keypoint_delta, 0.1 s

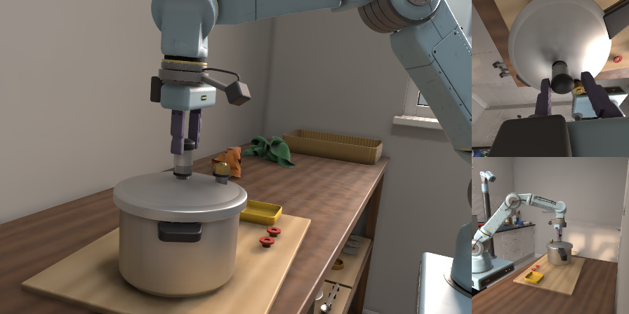R -72 117 601, -1 100 0, 33 0 95, 44. Camera 335, 2 21 98, 100 -8 0

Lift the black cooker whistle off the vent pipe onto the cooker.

R499500501508500515496500481
